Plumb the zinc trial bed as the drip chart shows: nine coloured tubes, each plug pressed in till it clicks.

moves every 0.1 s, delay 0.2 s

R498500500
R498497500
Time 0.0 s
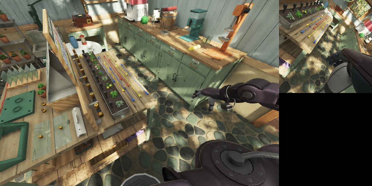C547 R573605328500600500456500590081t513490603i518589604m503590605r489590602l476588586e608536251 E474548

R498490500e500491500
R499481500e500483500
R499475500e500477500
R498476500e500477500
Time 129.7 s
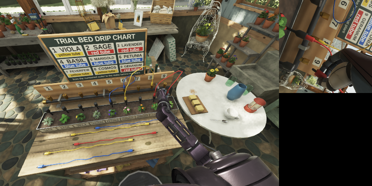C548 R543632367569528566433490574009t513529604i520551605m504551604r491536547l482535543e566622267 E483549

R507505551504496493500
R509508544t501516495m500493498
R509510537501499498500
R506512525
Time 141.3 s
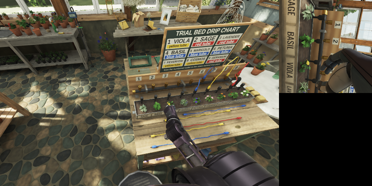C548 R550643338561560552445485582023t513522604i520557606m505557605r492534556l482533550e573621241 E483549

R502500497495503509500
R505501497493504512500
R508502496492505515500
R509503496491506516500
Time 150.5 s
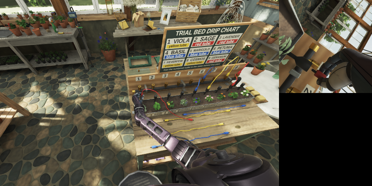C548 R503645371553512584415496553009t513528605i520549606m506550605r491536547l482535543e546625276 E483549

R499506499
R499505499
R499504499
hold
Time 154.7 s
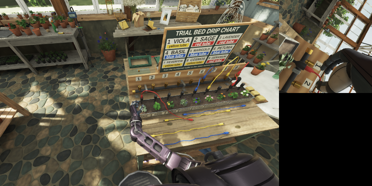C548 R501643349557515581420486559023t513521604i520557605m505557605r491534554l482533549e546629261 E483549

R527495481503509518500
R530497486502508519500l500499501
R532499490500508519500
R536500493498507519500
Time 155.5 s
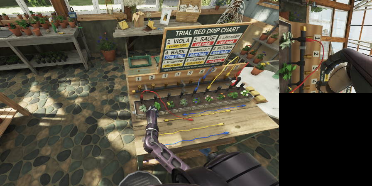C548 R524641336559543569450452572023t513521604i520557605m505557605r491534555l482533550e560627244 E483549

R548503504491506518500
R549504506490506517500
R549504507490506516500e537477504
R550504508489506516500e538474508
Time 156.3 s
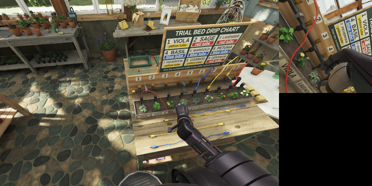C548 R564646339537583543488459590023t513521604i520557605m505557605r491534555l482533550e587612244 E483549

R540513509485507512500
R537516509484507512500
R532519508484507511500
R525523506486507510500
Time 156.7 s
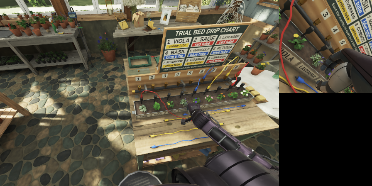C548 R579651342525594525502474597023t513521604i520557605m505557605r491534555l482533550e598600250 E483549

R518526505488507508500
R510525503491505505500
R503520501495503503500
R499512499
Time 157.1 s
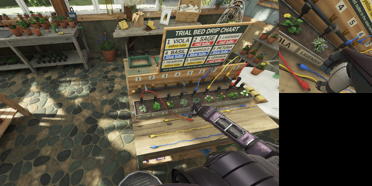C548 R590661344512599502514496599023t513521604i520557605m505557605r491534555l482533550e601594259 E483549

R499505499499500500500
hold
hold
hold
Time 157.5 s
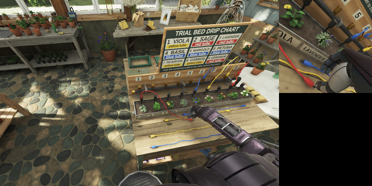C548 R591666344510599498516500599023t513521604i520557605m505557605r491534555l482533550e599596261 E483549

hold
R496511499500501500500t500501500
R495523498500502500500t500505499i500498499m500498499l500500499
R495529498t500503500i500498500m500497500l501500500
R498526498t500504500i500498500m500498500l501500499
R500520499t501509498i499495499m500496499r500500498l501500498
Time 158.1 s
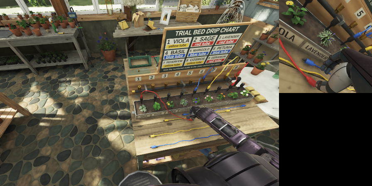C548 R590670344510599498517500599021t513523604i520556605m505557605r491534555l482533550e597599262 E483549

R500513499t500502500i500499500m500499500r500499500l500501500
R500507499t499497501m500501501l500500501
R499502498r500500501
R499500498
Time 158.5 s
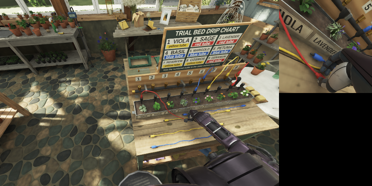C548 R590679343510599498517500598010t513530603i519552604m505553604r491534554l482533549e592604262 E483549

R499500498
R499503499t500499500
R499504499
hold
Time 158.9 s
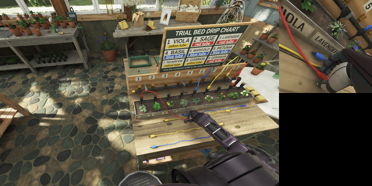C548 R590679343510599498517500598017t512525605i520554605m505555605r491534555l482533550e592605262 E483549

R499501500
hold
Rt500505500i500496500m500495500
R499500499
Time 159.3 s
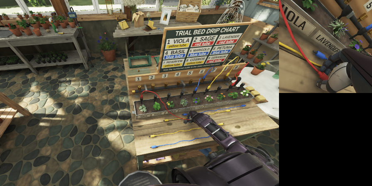C548 R590681343510599498517500598017t512524605i520554605m505555605r491534555l482533550e592605262 E483549

Rt500505500i500496500m500494500
Rt500500499i500495500m500499500
hold
Ri500495500m500500499
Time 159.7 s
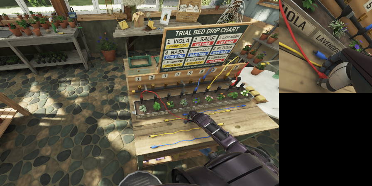C548 R590681343510599498517500598011t512527605i520550605m505551606r491534555l482533550e592605262 E483549

Rt501506499i500499499m500496498
Rt501513497i499497498m500493497r500500498l500500498
Rt502518495i498494497m499491497
Rt502517494i498493497r500500497l501500498
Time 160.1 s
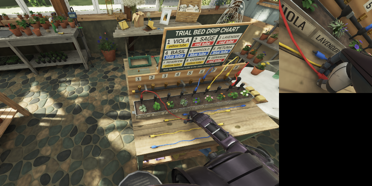C548 R590680343510599498517500598010t512526604i520548606m505551605r491534555l482533550e592605262 E483549

Rm499491496l501501498
Rr500500498
Ri499492497r500500498l500500498
Rr500500498l500500498
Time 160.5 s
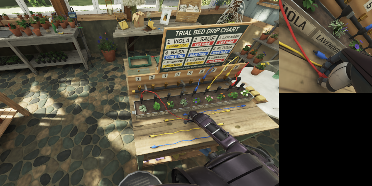C548 R590681343510599498517500598007t513529604i519548605m505550606r492534552l482533547e592605262 E483549

hold
Rr500500498l500501498
R499498500
R498490500501500501500e507493499
R497481500502501502500r500501499l500501499e512488497
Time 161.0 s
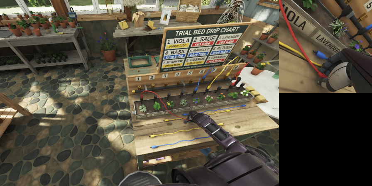C548 R590681343510599498517500598007t513529604i520548605m505550605r492534549l482534544e592605262 E483549

R495471499503501505500e516483494
R491466498504502509500
R487462497506502513500
R483462497507503515500r500501499
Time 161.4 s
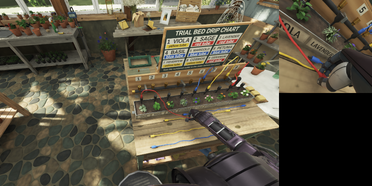C548 R589672342506600501519498598007t513529604i520548605m505550605r492535548l482535543e596601260 E483549

R480464496508503517500
R477468496508503518500
R475472497508503519500
R474476498509503518500
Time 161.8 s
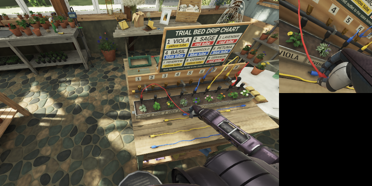C548 R583659342488599509523493597007t513529604i520548605m505550605r492535547l482535543e601595254 E483549

R474479499509503518500
R473481499509503518500
R473482502508504519500
R474484504508504518500
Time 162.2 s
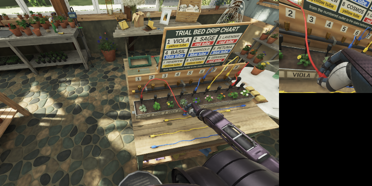C548 R571648341462589523530488595007t513529604i520548605m505550605r492535547l482535543e601596247 E483549

R474485506509503518500
R474486509509503518500
R475487513509503519500
R477487518509503518500
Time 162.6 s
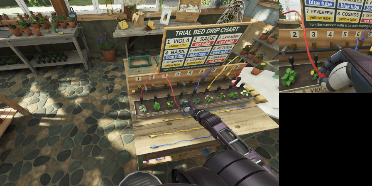C548 R560641343443574535538486591007t513529604i520548605m505550605r492535547l482535543e596602243 E483549

R478488522509503518500
R479489527508504518500
R480490533508504518500
R480491539508504518500
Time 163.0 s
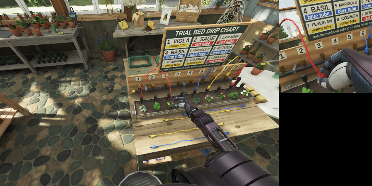C548 R551635351428553546546486588007t513529604i520548605m505550605r492535547l482535543e589609245 E483549

R480492545509503517500
R478494549508503516500
R478497551507503514500
R476501549505503512500
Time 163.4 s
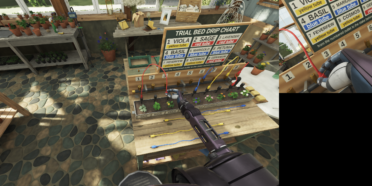C548 R543631368421528554553488584007t513529604i520548605m505550605r492535547l482535543e582615258 E483549

R475504546504502508500
R474506541503502505500
R477509535501501503500
R480511527
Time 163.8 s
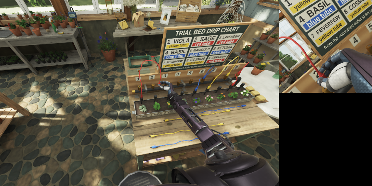C548 R533631387419512558557491582007t513529604i520548605m505550605r492535547l482535543e573614278 E483549

R487511517500500500500
R493510508
hold
hold
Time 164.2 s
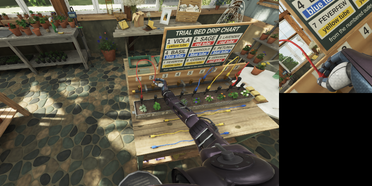C548 R527635396419509558557491581007t513529604i520548605m505550605r492535547l482535543e564610292 E483549

hold
hold
hold
hold
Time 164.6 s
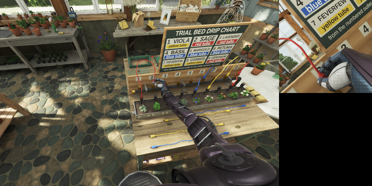C548 R527636397419509558558491581007t513529604i520548605m505550605r492535547l482535543e563610294 E483549

hold
hold
R498501499500501498500
R497503499500501497500
R497504499501500497500
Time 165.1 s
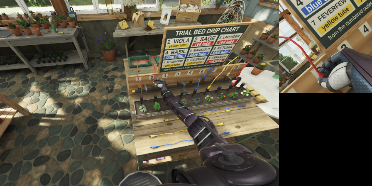C548 R527636397419510558558491581007t513529604i520548605m505550605r492535547l482535543e563610294 E483549

R498504499
R499504499
R499503499
R499504499
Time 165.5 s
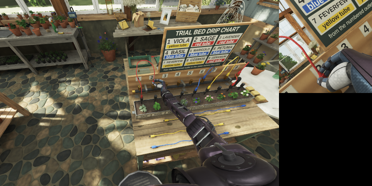C548 R526638397420512559558489581007t513529604i520548605m505550605r492535547l482535543e561610294 E483549

R499504499
R499504499
hold
hold
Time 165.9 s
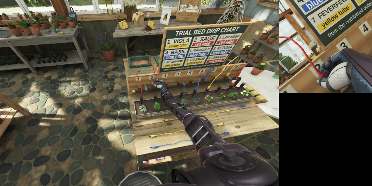C548 R526639397420511559558488581007t514529604i520548605m505550605r492535547l482535543e560610295 E483549

hold
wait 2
R498504499t501522490i498489495m500488494r500501500
R498507498t502525489i497487495m499487494
R498508498
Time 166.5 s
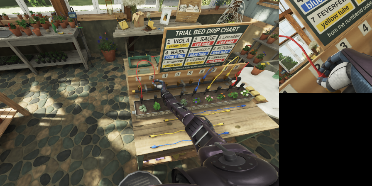C548 R526639397420511559558488581007t514529604i520549605m505550605r492535547l482535543e560610295 E483549

R498508498
R497510497m500486493
R497511497t501523489i498485494m501485493
R497513497
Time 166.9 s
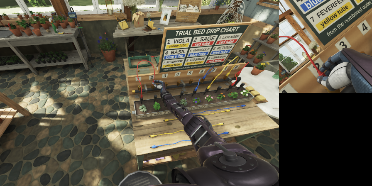C548 R526640398420510559558488581006t515531604i519550606m503550606r492536547l482535543e559609296 E483549

R497514497
R497513498
R497513498
hold
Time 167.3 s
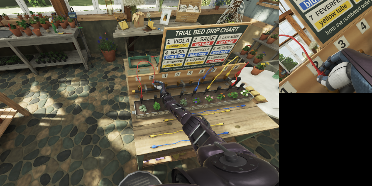C548 R526642397420510559558487581006t516532604i521551606m506551606r492536547l482535543e558610297 E483549

hold
hold
hold
hold
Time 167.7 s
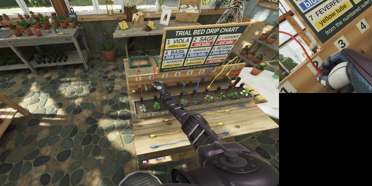C548 R526642398420509559558487580006t517532603i521551606m506552606r492536547l482535543e557609298 E483549

R498506499
R499501499t499517493i497488496m499488495
R499500499t500506498i499496499m500496498
Rt501499500i500502500m500501500
R498501499t501498500i500504500m500503500
